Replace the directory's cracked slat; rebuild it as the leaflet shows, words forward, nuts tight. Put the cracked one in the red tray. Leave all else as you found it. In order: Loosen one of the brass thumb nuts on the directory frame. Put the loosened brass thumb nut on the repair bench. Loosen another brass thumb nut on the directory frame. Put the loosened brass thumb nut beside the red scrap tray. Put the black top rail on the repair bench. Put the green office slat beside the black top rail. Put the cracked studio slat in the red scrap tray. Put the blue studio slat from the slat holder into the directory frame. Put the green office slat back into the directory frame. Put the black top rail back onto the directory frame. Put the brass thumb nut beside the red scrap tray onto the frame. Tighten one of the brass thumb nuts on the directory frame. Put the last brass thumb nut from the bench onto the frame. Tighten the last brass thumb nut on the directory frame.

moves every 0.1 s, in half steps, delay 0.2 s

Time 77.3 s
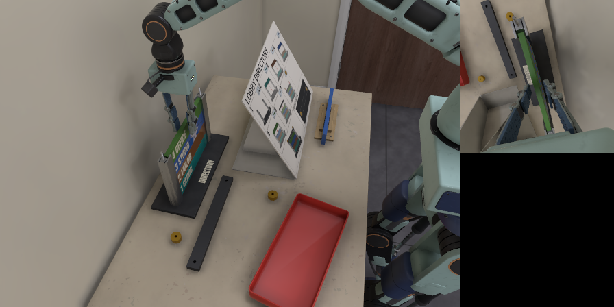C546 R465657430500600500404500529034e543554409

hold
hold
hold
hold
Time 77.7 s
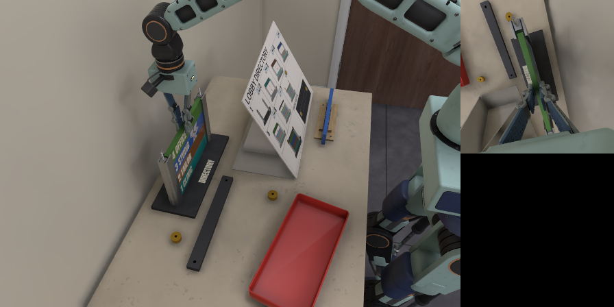C546 R465657430500600500405500530012e543554409

hold
hold
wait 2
R500480500
R500460500
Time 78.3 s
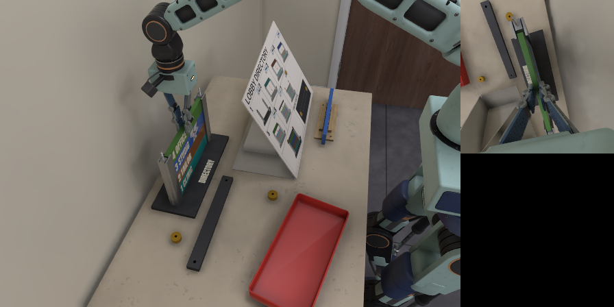C546 R465657430500600500404500529011e543554409

R500444500
R500438500
R503432496
R509430488
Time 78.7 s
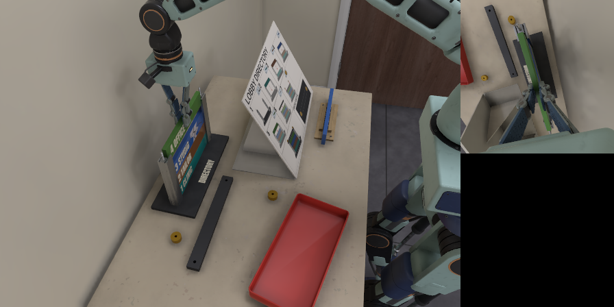C546 R465650430500600500404500530011e544551409

R519442469
R531462449
R537484427
R540502411
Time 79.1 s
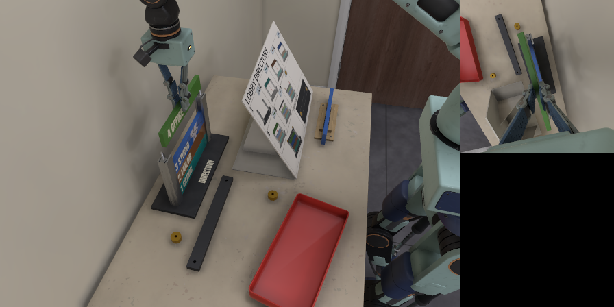C546 R467635427500600500405500530011e549543406

R543518408
R544528409500498500500
R548540421
R553556431499500498500
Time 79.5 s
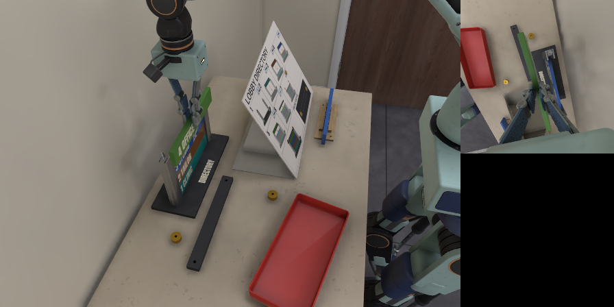C546 R475635408500600500405500530011e556533398

R553570448
R552578462
R547588474e489510483
R540592482
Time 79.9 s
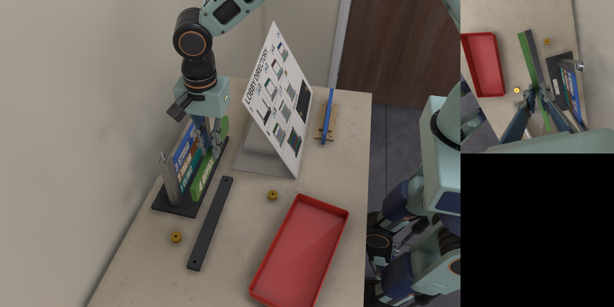C546 R486647393500600500404500529011e559529392

R533596489
R524598494
R517598497
R508594498
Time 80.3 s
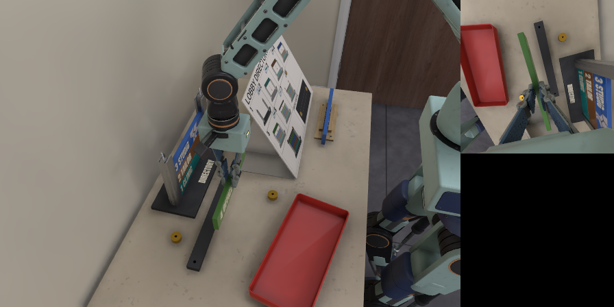C546 R495668389500600500404500529011e554534389

R504572500
R502552499
R500536500
R500524500
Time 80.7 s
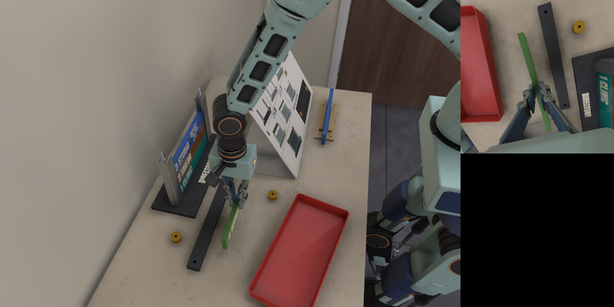C546 R497688389501600500404501529011e545545389

R500512500
hold
hold
R500500500
